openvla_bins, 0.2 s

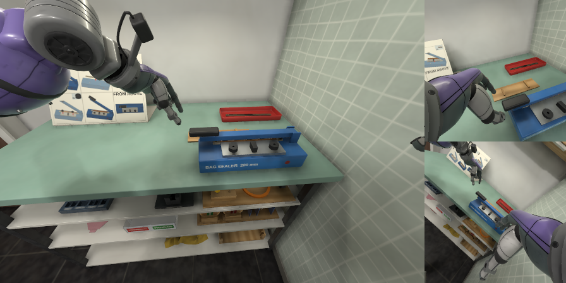R 217 32 82, 0 80 60, -26 -58 77, 96, tips 15 -12 123, 21 106 124, 4 106 125, -13 107 122. L -88 -73 367, 44 69 58, 8 61 -79, 31, tips 15 -15 124, 15 -79 126, 6 -44 73, -10 -40 65. Base. Head 22 37. Camera 336, 0 -80 -61

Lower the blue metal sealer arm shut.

128 128 128 128 128 128 255 128 128 128 128 128 128 128 128 128 128 128 128 113 129 99 128 128 128 105 128 129 128 128 127 128 128 128 129 128 128 128 128 128 128 128 128
